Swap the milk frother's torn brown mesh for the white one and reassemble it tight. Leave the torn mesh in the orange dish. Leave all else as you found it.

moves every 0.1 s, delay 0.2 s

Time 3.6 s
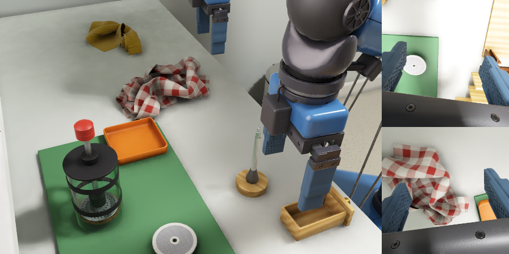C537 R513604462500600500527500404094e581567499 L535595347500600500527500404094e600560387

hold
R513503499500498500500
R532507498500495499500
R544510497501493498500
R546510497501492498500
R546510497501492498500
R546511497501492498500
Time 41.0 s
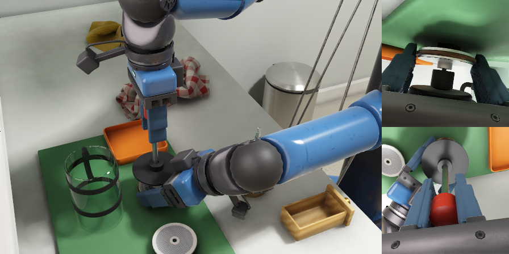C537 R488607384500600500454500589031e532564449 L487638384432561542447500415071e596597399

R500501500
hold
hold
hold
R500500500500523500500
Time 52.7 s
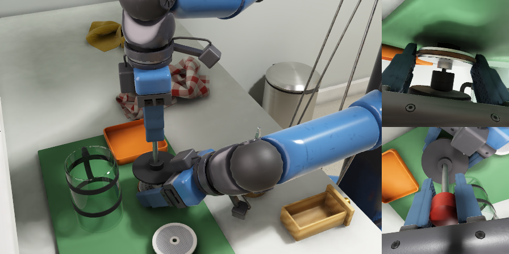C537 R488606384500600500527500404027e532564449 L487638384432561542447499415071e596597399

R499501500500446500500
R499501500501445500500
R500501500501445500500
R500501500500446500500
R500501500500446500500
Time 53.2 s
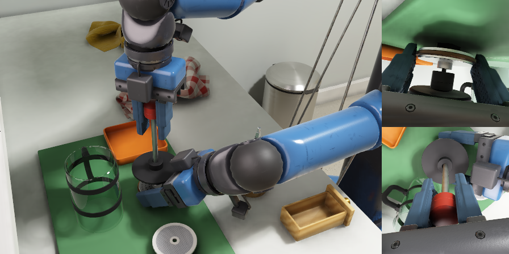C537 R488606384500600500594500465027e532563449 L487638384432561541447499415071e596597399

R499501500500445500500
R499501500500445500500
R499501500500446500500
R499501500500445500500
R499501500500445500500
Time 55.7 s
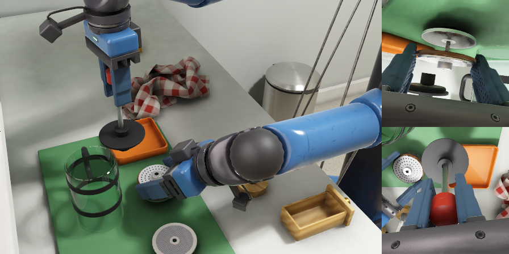C537 R470600402500600500444501583027e524565456 L487632385433562542447500415071e596597399

R456483500501505501500 L493480516500499500500
R458483496500505501500 L492484519500498500500
R473488496 L490490525501497500500
R490494498 L486496531501495500500
L485499535500494501500
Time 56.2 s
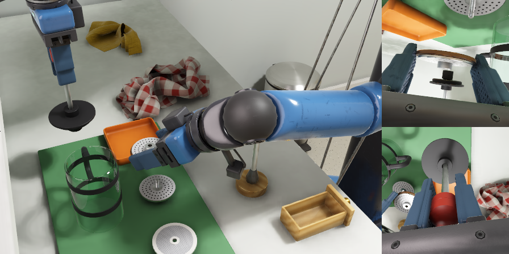C537 R447592405501600501454500589027e509547455 L483622393432562540449500414071e595597401

L486500536500493501500
L487503532500494500500
R501499500 L488507528500495500500
L489511523500496500500
L492513518500497500500
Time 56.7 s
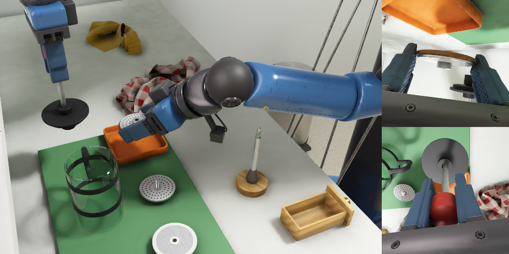C537 R446592405500600500454500589027e507543455 L475622411428562532459500409071e595597406

L496509511500498500500
hold
L501500501
hold
hold
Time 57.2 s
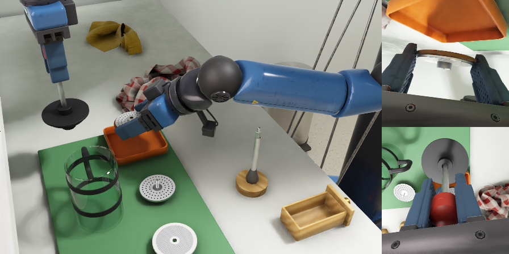C537 R446592405500600500454500589027e507543455 L472627418427562529463500407071e594597408

hold
hold
R501499501
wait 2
R501499500 L500509499498500495500
L500518499496500490500
L500519500496500489500
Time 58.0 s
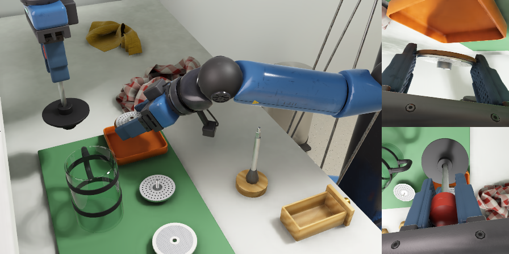C537 R446592405500600500454500589027e507543455 L472627418427562529463500407071e595597408

L500516500496500491500
L500513500
L501510501499500499510
L501505500500499500507
L501501500
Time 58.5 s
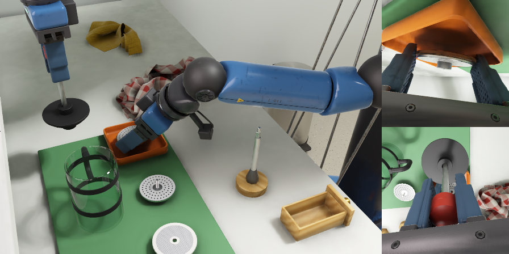C537 R446592405500600500454500589027e508543455 L472636418438574525463500407071e588596408

L500499500500500500500
hold
L500500500
L501500500
hold
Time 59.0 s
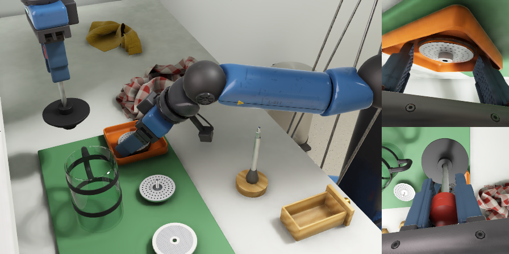C537 R446591405500600500454500589027e508543455 L472638418438574524464500407078e588596408

hold
L501487498
L502476494500500499516
L507480483498498493500
L512489470497495487500
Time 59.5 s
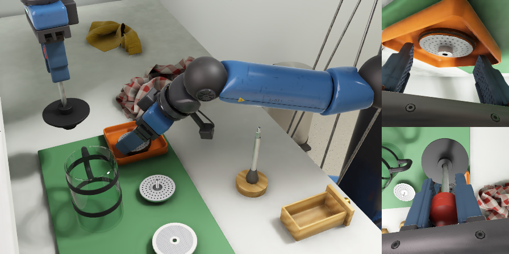C537 R446592405500600500454500589027e508543455 L472634417438574524464500407078e589596408

L514494463496494484500
L515496461496495483500
L516497460496495483500
L517497460496494483500
L517497460496494483500
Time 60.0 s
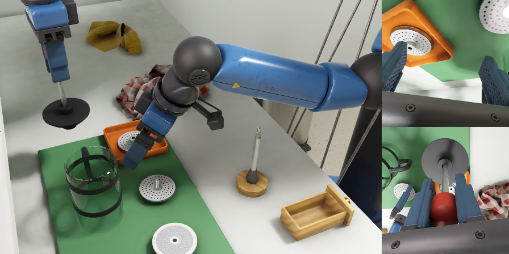C537 R446592405500600500454500589027e508543455 L479629399457589515472502404094e583594405

L517498459496495484500
L518498456496495485500
L518499452496495487500
L519500451496496488500
L519501453497497488500
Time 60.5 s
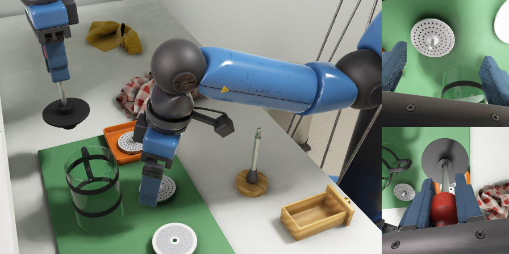C537 R446592405500600500454500589027e508543455 L489628376484599505483502402094e573588397

L515501461498497491500
L511500471498498495500
L506500485
hold
L500499501
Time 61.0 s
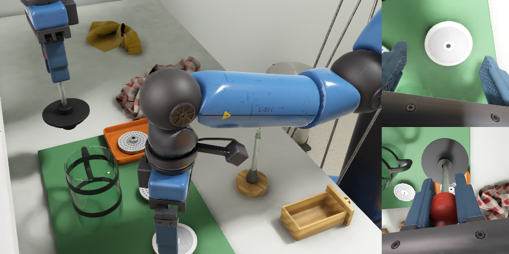C537 R446592405500600500454500589027e508543455 L497629354500600500488500401094e568584388

hold
hold
L500500500
L500508500500500500489
L500521500
L500526500
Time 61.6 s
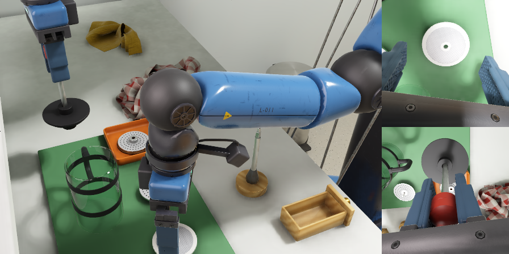C537 R446592405500600500454500589027e508543455 L497628354500600500488500401094e568583388

L500521500
L501512500
L501504500
hold
L500499500500500500482
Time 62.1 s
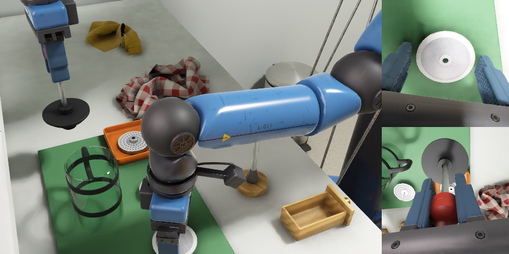C537 R446592405500600500454500589027e508543455 L497639354500600500488500401083e569584388

hold
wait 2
L500499500500500500493
L500499500500500500504
hold
hold
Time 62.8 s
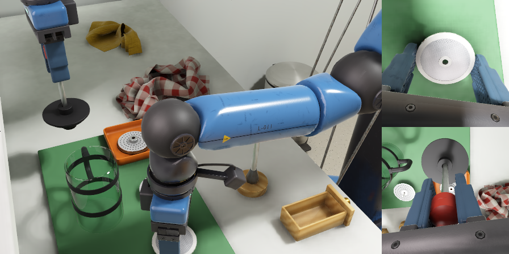C537 R446592405500600500454500589027e508543455 L497639354500600500488500401071e569584388

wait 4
L500487501
L500476503
L496478514
L492487526
L489494536
L488498543
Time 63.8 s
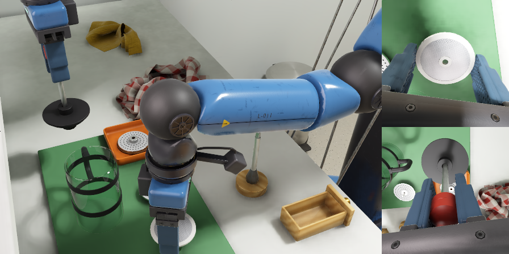C537 R446592405500600500454500589027e508543455 L496632357500600500488500401071e568584389

L488500544
L488500541
L491502531
L495503519
L498502508
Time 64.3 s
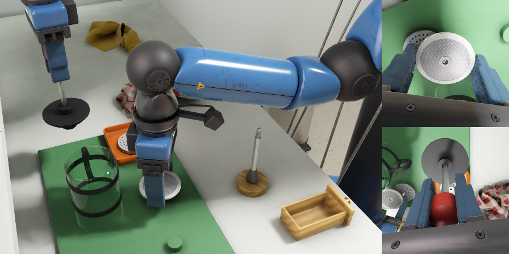C537 R446592405500600500454500589027e508543455 L489631379501600500488500401071e566584398

hold
hold
hold
hold
L501501500
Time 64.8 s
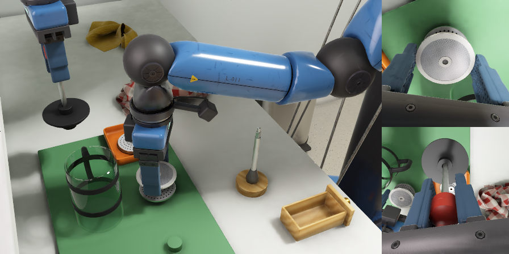C537 R446592405500600500454500589027e508543455 L488632384500600500488500401071e565584400

L502503500
L502503500
L501503500
L500504500
L500505500
L500507500
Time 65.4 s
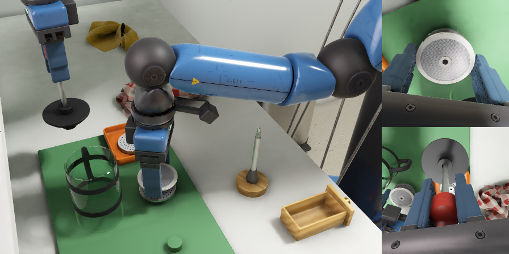C537 R446592405500600500454500589027e508543455 L488633384500600500488500401071e566585400

L501509500
L501510500
L500509500
L500505500
hold
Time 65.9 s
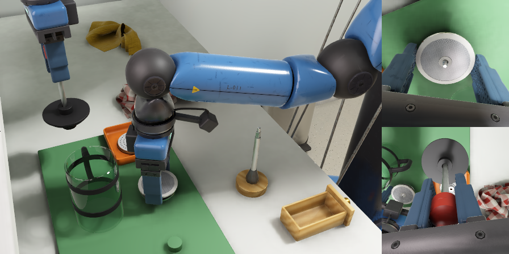C537 R446592405500600500454500589027e508543455 L488638384500600500488500401071e566585400

hold
hold
hold
L500500500500500500512
hold
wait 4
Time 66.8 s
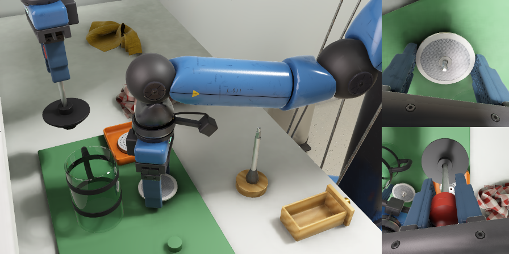C537 R446591405500600500454500589027e508543455 L488639384500600500488500401073e566585400

L500493502
L500481503
L495478512500500501488
L488484528
L483490539
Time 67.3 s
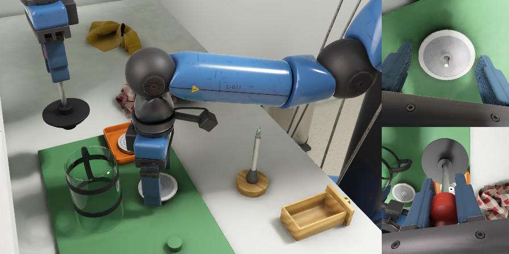C537 R446592405500600500454500589027e508543455 L488637384500600500488500401083e566585400

L481492542
L481495542
L481498542
L484500538
L488500529
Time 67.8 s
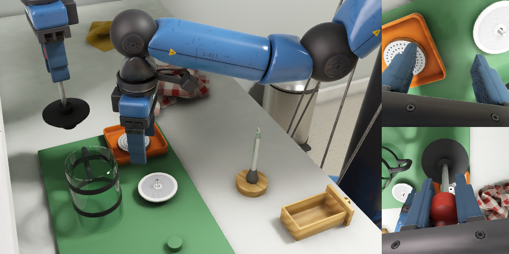C537 R446592405500600500454500589027e508543455 L480630402500600500488500401071e559580407

L493500518
L497500507
L500500501
hold
hold
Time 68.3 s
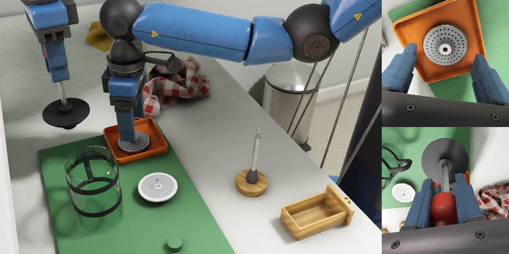C537 R446592405500600500454500589027e508543455 L474630417500600500488500401071e554576413

L500510500500500500462
L500520500
L500520500
L500514500
hold
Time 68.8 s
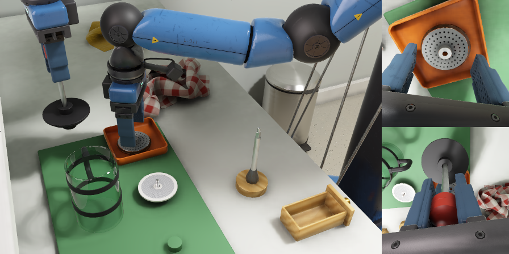C537 R446591405500600500454500589027e508543455 L473633417500600500488500401071e553576413

L500501500
L500500500500500500480
hold
hold
hold
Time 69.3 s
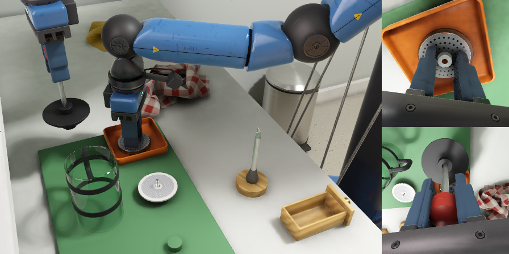C537 R446592405500600500454500589027e508543455 L473638417500600500488500401019e553576413

hold
L501499501500500500494
hold
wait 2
L500485500
L501472497
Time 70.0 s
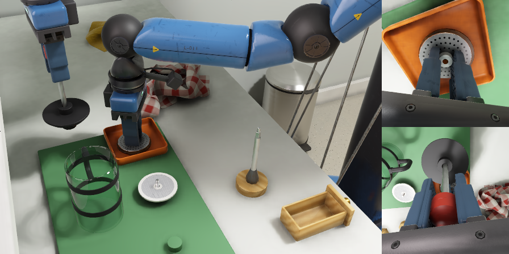C537 R446592405500600500454500589027e508543455 L473638417500600500488500401017e553576413

L507475484
L514486470
L519494459
L521498453
L522500452
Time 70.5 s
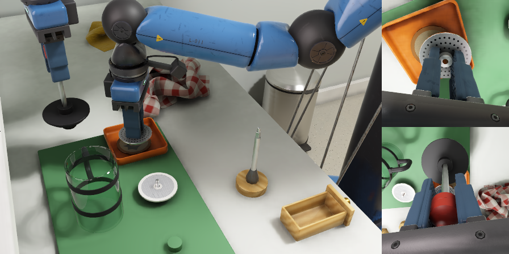C537 R446592405500600500454500589027e508543455 L475629413500600500488500401017e556578410

L521500454
L516502465
L510504478
L504503490
hold
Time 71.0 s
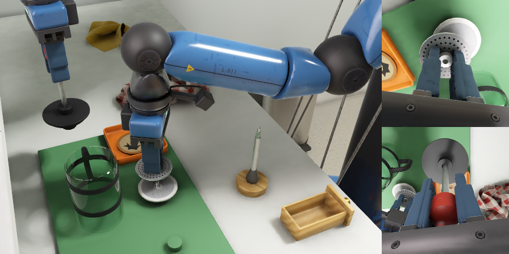C537 R446592404500600500454500589027e508543455 L487629386500600501488500401017e565584400

hold
hold
L501501501
L501502501
L500503500
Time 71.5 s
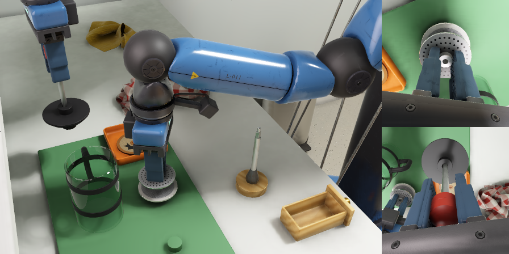C537 R446592405500600500454500589027e508543455 L488630384500600500488500401017e565584400

L500504500
L500504500
L501504500
L501505500
L500507500
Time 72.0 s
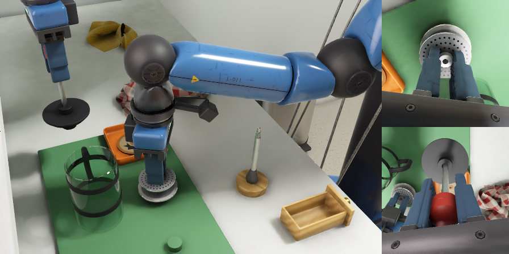C537 R446592405500600500454500589027e508543455 L488632384500600500488500401017e566584400

L500507501
L500506501
L501504500
hold
hold
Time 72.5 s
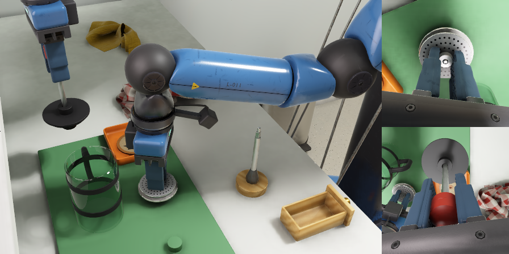C537 R446592405500600500454500589027e508543455 L488636384500600500488500401017e566585400

hold
L500500500500500500511
hold
hold
hold
hold
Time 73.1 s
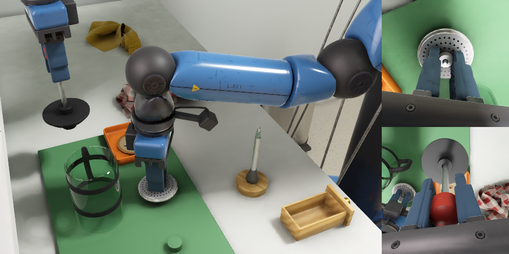C537 R446592405500600500454500589027e508543455 L488636384500600500488500401024e566585400

hold
L500497501501502504540
L499493500504505510540
L498493500505507514540
L498496501505507516530
L498498501506507517500
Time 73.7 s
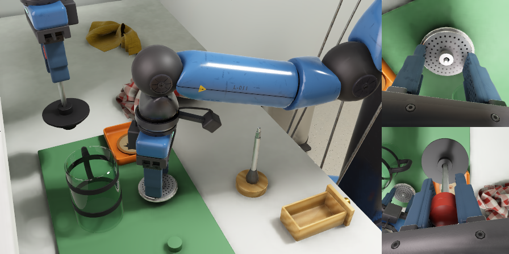C537 R446592405500600500454500589027e508543455 L488635384495600502486501401050e569587399

L499499500506508516500
L500499500505508516500
L500499501505507516500
R510504501500499500500 L500499501506507516500
R528512504500497500500 L500499500506507516500
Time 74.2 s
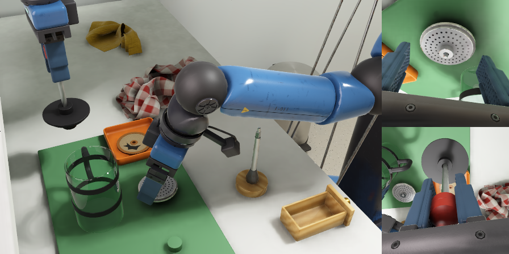C537 R446592405500600500454500589027e508543455 L487634384464592516469505405087e583593399

R541517504500496500500 L500501500506507516500
R544517501500495500500 L501506501505508516500
R541514492500494500500 L501509501505508516479
R538510481500492499500 L500510500506507516500
R535507472500491499500 L500508500505505512500
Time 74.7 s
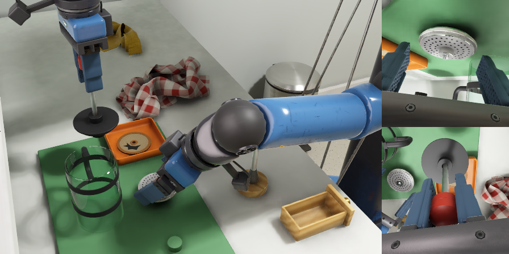C537 R462598406499600500449500586027e518561458 L487635384442575532454503411087e593596399

R534505467500491500500 L500503500502502506500
R530504469500492500500
R524503476500494500500
R519502482500495500500
R515502485500496500500 L500500501500501500493
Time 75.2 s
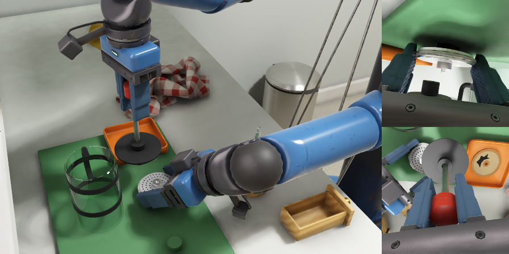C537 R481602391500600500436500577027e528565452 L487638384433561542448500415071e596597399

R511502489500497500500 L500501500500501500504
L500502499
L501503500
R499499500
hold
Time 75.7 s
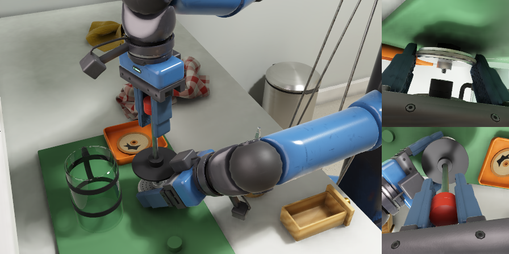C537 R488604384500600500431499572027e532563448 L487638384433561542447500415071e595597399

hold
hold
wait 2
R500501500
R501503501
R501504501
